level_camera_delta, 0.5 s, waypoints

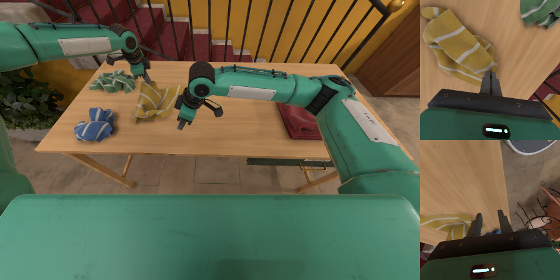R -108 422 348, -42 91 5, -15 -1 -99, 37. L -309 431 626, 1 97 25, -16 -24 96, 2. Base. Head 0 57. Camera 1382, 0 85 53, 100 0 0

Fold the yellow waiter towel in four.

R500499498500500501500 L500499499501500500501 B500500500 E500499
